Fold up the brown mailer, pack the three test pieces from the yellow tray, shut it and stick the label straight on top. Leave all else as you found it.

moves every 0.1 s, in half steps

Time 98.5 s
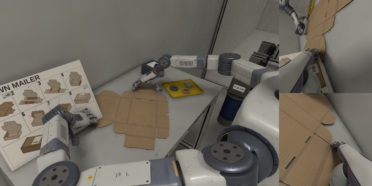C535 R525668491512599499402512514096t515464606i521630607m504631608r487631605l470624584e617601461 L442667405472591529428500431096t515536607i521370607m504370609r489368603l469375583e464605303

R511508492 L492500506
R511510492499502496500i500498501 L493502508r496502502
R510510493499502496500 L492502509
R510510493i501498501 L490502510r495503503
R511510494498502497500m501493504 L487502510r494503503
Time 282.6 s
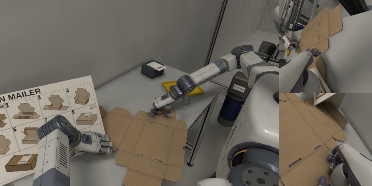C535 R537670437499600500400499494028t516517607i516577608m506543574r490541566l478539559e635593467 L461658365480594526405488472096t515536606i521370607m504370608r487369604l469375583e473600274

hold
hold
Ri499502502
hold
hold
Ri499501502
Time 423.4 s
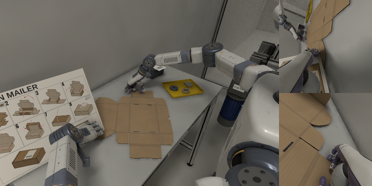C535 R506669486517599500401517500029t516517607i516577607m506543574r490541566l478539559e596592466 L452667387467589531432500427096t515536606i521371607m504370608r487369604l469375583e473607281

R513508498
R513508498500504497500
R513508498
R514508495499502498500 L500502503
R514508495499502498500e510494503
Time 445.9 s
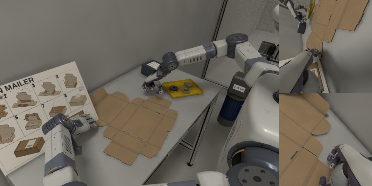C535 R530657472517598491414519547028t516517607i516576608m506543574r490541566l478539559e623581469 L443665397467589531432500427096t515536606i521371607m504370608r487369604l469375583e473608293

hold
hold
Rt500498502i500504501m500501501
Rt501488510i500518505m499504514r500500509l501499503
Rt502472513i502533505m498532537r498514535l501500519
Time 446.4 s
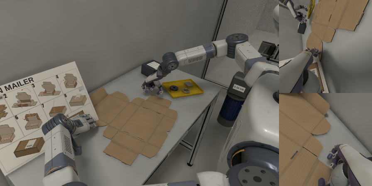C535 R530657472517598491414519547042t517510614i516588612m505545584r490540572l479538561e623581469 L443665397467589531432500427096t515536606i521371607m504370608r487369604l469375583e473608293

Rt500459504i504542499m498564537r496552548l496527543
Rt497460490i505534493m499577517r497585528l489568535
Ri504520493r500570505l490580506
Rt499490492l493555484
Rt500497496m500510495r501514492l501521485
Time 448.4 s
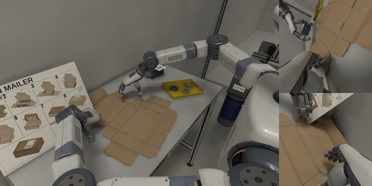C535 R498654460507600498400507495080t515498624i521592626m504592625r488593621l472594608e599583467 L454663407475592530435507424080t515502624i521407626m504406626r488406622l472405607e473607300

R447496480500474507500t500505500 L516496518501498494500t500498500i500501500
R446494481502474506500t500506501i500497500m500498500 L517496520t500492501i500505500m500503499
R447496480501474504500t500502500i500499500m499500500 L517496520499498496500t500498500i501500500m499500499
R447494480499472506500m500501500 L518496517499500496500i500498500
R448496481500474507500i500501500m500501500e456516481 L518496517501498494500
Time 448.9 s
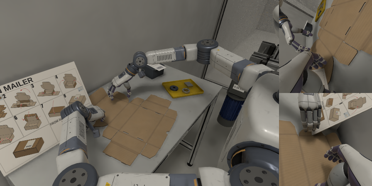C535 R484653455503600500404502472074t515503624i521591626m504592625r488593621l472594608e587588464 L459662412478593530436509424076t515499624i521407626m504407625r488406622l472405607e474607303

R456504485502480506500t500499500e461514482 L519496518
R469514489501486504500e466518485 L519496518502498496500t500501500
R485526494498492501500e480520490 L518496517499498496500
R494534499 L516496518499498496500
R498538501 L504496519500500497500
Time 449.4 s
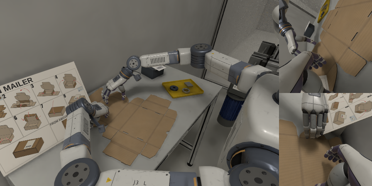C535 R479658453501600500407500463075t515502625i521591626m504592625r488593621l472594608e580592460 L463661416481593530438512423078t515500624i521407626m504407625r488406622l472405607e474607307

R501538502 L493502518
R501530502 L483504518
R500520500 L480504517
R500514500 L481504514e505496526
R500510500 L485506514
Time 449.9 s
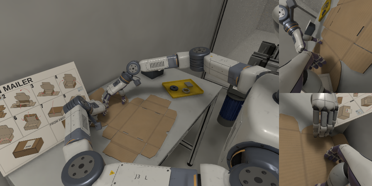C535 R479664453500600500407500464075t515502625i521591626m504592625r488593621l472594608e579596460 L459662420481594530437512423078t515500624i521407626m504407625r488406622l472405607e476608312

R500510500 L492508509
R500514500 L498512504
R500514500 L497512500
R503516500502500499500 L497512500
R503518500i500501500 L498510501
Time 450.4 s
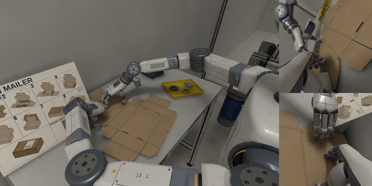C535 R479665453499600500407499464075t515502625i521591626m504591625r488593621l472594608e579597460 L458664421481593530437512423078t515500624i521407626m504407625r488406622l472405607e477609314

hold
Rm500501501
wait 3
Ri500502500
L497504502
Rm500502501 L495504504
Ri500502499
hold
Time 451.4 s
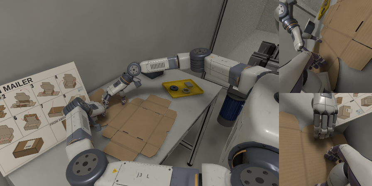C535 R479665453498600500407498464075t515502625i521592625m504591625r488593621l472594608e579597460 L458665421481593530437512423078t515500624i521407626m504407625r488406622l472405607e477609315

hold
Ri500499500
hold
hold
Rm500503502
Lt501499500
Rt500501500
hold
hold
Rt500499500
Rm500504501
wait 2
L494504499
R503520500t500501500m499504501 L490506497
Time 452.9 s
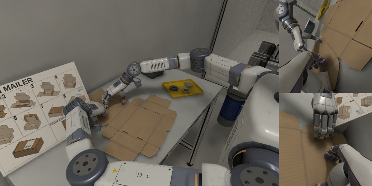C535 R479665453498600500407498464075t515501625i521592625m504591625r488593621l472594608e579597460 L458665421481593530437512423077t515499624i521407626m504407625r488406622l472405607e477609315

R503522500 L490508497
R500524500m499504501 L494510499
R500524500 L496512501t501502501
hold
R501524502m500505501 Lt502503500
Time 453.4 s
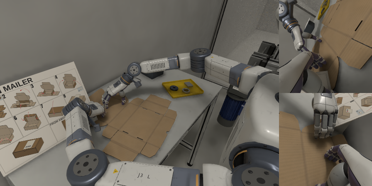C535 R479665453498600500407498464075t514502624i521592625m504592625r488593621l472594608e579597460 L458665421480593530437512423076t514498625i521407626m504407625r488406622l472405607e477609315

Rt501501500
hold
Lt502504499
L494512499500498497500t501492500i500511500m500512501r500511500l501519502
L492516496500496497500t501490500
Rt501501500m500505502 L490516493t501489500i500510500m500512500r500511500l500515501
L491516494500498497500t502489500i500511500m500513500r500512500l500499500
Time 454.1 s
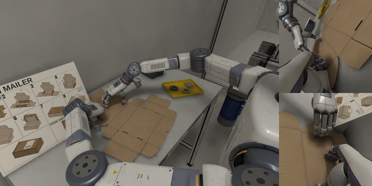C535 R479665453498600500407498464075t515502624i521592625m504592625r488593621l472594608e579597460 L457665420480593529439512422062t513495624i521417626m504418626r488417622l472419609e477609314

L489516496502498496500t502489500i500511500m500506500r500511500
L489514496504498495500t502488500i500507500m501500500r500505500
Rm499503501 L488516494t502501500i501506499r500499499
Rt501499500 L488516494502498496500t502492500m500506498r500503499l500503501
Rt501498500m499502501 L488516494504496495500t504477496i500512497m500513497r501506498
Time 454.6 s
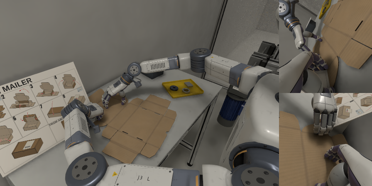C535 R479665453498600500407498464075t515503624i521592625m504594625r488593621l472594608e579597460 L457665419481593531440514421050t513488624i521426625m504421626r487420622l473416609e477610313

L487514492t505461490i499518496m500517496r501507499l500505501
Rm499500501 L487514492504496495500t506458488i499519495m500516496r501508498
Rt500497500 L485514494505496494500t506458486i500515495m500519495r500506499l500504501
Rt500497500m499499501 L484516492507494492500t506462487i500508497m500521495
L483516490508494494500t506468490i500501500m500520496r501506499
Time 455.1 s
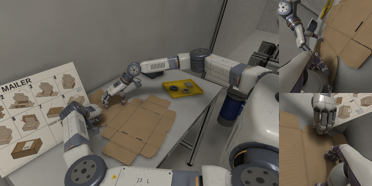C535 R478665453498600500407498464075t515503624i521592625m504594625r488593621l472594608e579598459 L456665418483593532441516421028t511479623i520450619m505422625r486417622l473412608e477611312

Rt500497500m499498501 L481516492508492494500t506475493i500495503m499517497r501504499l500505501
L478516491507492492500t505484497i500491504m499515497r501503499l499505501
Rt500498500m499497501 L478516491507492492500t505489499i500491504m499514498r501502499
Rm499496501 Lt505494500i500492503m499513498r501501499l499506502
Rt500500501m500499501 Lt505497500i500494501m499512497r500501500l499506502
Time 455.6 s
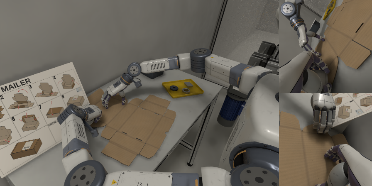C535 R478665453497600500407497464079t515500624i521592625m504595625r488593621l472594608e579598460 L456665417485592535442521421032t510477623i520439624m506422627r488412622l474409607e477613310

Rt500506501i500497501m500498501 Lt505499500i500495501m498512497r500501500
Rt500512500i500494501m500497500 Lt505501501m498511498r500501500l498505502
Rt501519499i500491500m500494500 Lt505499500m499511497
Rt501528498i499487500m500490500 Lt506494500i500502500m499512497
Rt501521498i500490500 Li500503499
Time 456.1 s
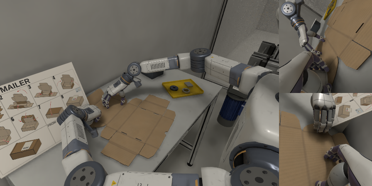C535 R479665453498600500407498464062t515512625i521586625m504594625r488593621l472594608e579597459 L456665417485592536443521421035t509478623i520435625m505422627r488412622l474408608e477613309

Rt500508499i500497500 Lt506492499m499513497
Rt500494500i500501500m500499500
Rt499482501i500504500m500498501r500495500l500496501 L485514496t506494500i500499500m499512497l499504501
Rt499476500i500510500m500504501r500499500l501500500 L483508498497496500500t506503501i501490502m499504498r500498500l499501501
Rt499475500i500512500r500501500l500501500 L482504499t505517502i501476503m499490499r500494500l499497499
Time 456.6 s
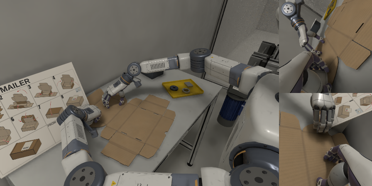C535 R478665453498600500407498464059t515513624i521586625m504588625r488590621l472591608e579597459 L455665417485592535443521421034t510477623i521434625m505421627r488411622l474407608e477613309

Rt500478499i501511500m500505501 Lt505526501i500469501m499487499r500492500l498495498
Rt500493499m500503501 Lt504526500i500477499m499484499r500493500
Rt500504500 Lt504522498m499485498
Rt500507501i500499500 Lt505517498m499493499l499500500
R497504502500500500500t500506501i499496500m500503502 L497504502500500500500t506513498i500499500
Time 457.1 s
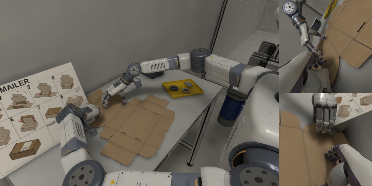C535 R478665453497600500407497464081t515498624i522596625m504591624r488592621l472593608e579598460 L454664417484593534444520420087t512504624i521403625m504402625r488403622l473402606e476612309

Ri499496500 Lt507509498m500501500
Rt500504501i500497500
Rt500504500 Lt504500500
Lt503498501l500501501
L497506500t503496501
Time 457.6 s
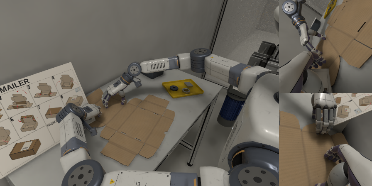C535 R478665453496600500407497464074t515503624i521592625m504592626r488592621l472593608e580598460 L454664417484592534443520420094t516512623i521403625m504403625r488403622l472402606e476612309

Lt503495501
R499512498499500496500t500499500 L500506500500500497500t502493502l499500500
R500516497500500493500 L504504499t502493502
L503504500499502498500t502492502l499500499
Rt500499500m500503501 L501504502498502501500
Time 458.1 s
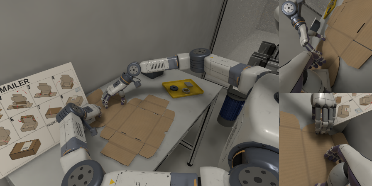C535 R478665453498600500407498464074t515503624i521592625m504591625r488592621l472593608e579598460 L454664417484593534443519420088t516506624i521403625m504403625r488403622l472403606e476611309

L500504503497502502500t501494501l501500500
L500504503497502502500l500499500
L498504501497504502500
Lt500498500
Rm500504501 L496502501497502502500t499499500
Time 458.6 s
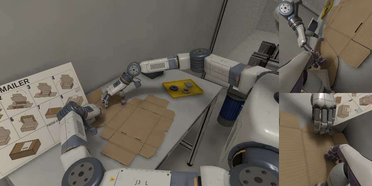C535 R478665453497600500407497464075t515502624i521592625m504592625r488592621l472593608e579598460 L455664417483593532441516421083t517501625i521403625m504403625r488403622l472402605e476611310

hold
L497502502498502501500t499502500
L498502501498502501500t499503500
Rm501504501 L498502501498502501500
L498502501497502502500
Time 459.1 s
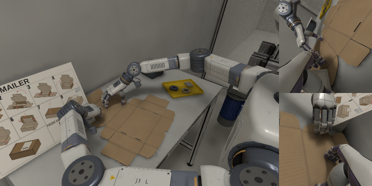C535 R478665453497600500407497464075t515502624i521592625m504592625r488592621l472593608e579598460 L454664417481593530439513422086t515504625i521403625m504403625r488403622l472402605e476610311

hold
R502516499501498494500 L499502506
L502504506498502501500
L503506508
L501508504
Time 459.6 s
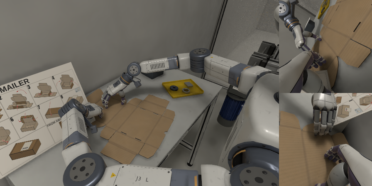C535 R478665453497600500407498464075t515502624i521592625m504592625r488592621l472593608e579598460 L455664418481594529438511422086t515504625i521403625m504403625r488403622l472402605e476609312

L498510504
L497510502
L498512501
L497516500t500499499
L497518500
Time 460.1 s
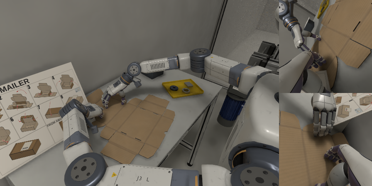C535 R478665453497600500407498464075t515502624i521592625m504593625r488592621l472593608e579598460 L455665418480594529438511422087t514505624i521403625m504403625r488403622l472402605e477610313

L496518501
hold
Rm501502501 L496516501500500497500
Lt502498501
Lt502497501
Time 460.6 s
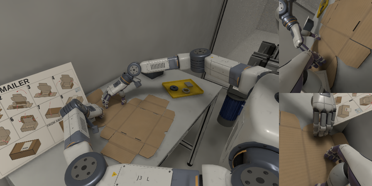C535 R478665453497600500407498464075t515502624i521592625m504593625r488592621l472593608e579598460 L455665418479594528439510422087t514505624i521403625m504403625r488403622l472402605e477610313

Rm501502502 L494516499t502485501i500510500m500511500r500510500
L493520500i500512500m500512500r500511500l500501501
L491520502i500511500m500512500r500511500
Rm501502501 L495520504502500496500t502486501i500511500m500512500r500512500
Lt503486501i500512500m500512500r500512500l501509503
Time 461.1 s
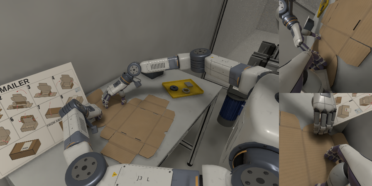C535 R478665453497600500407498464075t515502624i521592625m504592626r488592621l472593608e579598460 L455665418479594528439510421065t512497624i521414626m504419625r488418622l472403606e477610313

L497520500502498496500i500512500m500505500r500512500l501510503
R500516500 Lt503488500i500511500m500498500r500498499l500509502
R500516500m501500501 L493522498502500496500i500512500l500514501
L493522498504500495500t503489500i500512500l500513500
Rm501499500 L495522496t503488500l500501500
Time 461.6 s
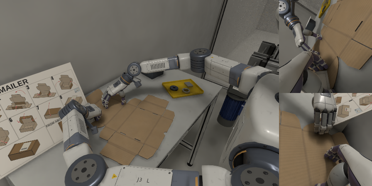C535 R478665453497600500407498464077t515502624i521592625m504596626r488592621l472593608e579598460 L455665418480593530440513421057t512493624i520424626m504418626r487418621l473420609e477611313

Rm501497500 L494522495502498496500t503487500l500496500
Rm501496500 L491522494504498495500
Rm501495501 L491522494504498495500t503487500
Rm501495501 L491522494504498495500t503487500
Rm501494501 L490522493504496495500t504487500
